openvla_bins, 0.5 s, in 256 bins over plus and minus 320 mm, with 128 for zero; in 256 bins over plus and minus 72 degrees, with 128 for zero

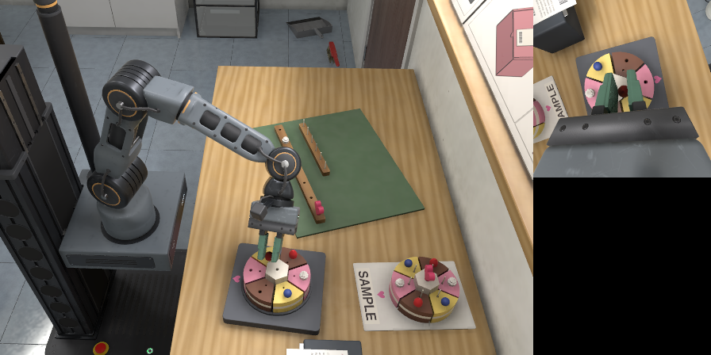R 5 158 1070, -15 99 4, -98 -16 16, 17. Base. Camera 1002, 0 -70 -72

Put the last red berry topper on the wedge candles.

122 146 121 128 135 135 42 128 128 128
